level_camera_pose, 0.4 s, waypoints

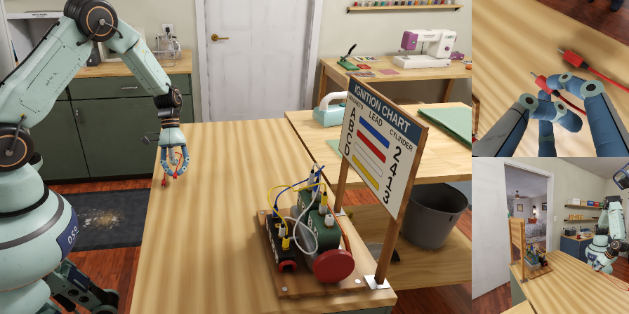R -207 612 967, 9 87 -49, 0 49 87, 18, tips 0 28 103, 11 -3 142, -11 -3 142. Base. Camera 1514, 0 50 87, 100 1 0
R448653492509587451500549587018t500500500i500500500m500500500 B500500500

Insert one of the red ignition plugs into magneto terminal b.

R455642481519595475531518593023i474498485m526497485
